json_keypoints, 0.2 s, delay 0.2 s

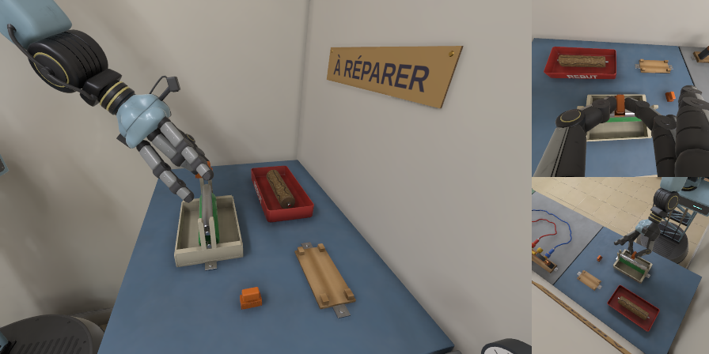R 696 6 185, 70 -8 -71, -5 -100 6, 7, tips 0 -16 175, 30 106 171, 0 14 177, -30 96 176. Camera 736 -490 405, 18 87 -46, 98 -20 2
{"arm": {"points": [611.2, 14.8, 270.1, 696.2, 19.1, 184.5, 694.9, -7.5, 186.0], "thumb": [0.0, -16.2, 174.7], "index": [30.3, 106.2, 171.5], "middle": [0.0, 13.7, 177.4], "ring": [-30.3, 95.9, 176.0]}}

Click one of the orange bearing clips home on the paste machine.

{"arm": {"points": [608.4, 94.8, 261.2, 693.2, 96.1, 175.8, 692.3, 76.1, 176.9], "thumb": [0.0, 12.7, 159.0], "index": [30.3, 109.1, 169.5], "middle": [0.0, -30.6, 148.1], "ring": [-30.3, 96.4, 176.0]}}
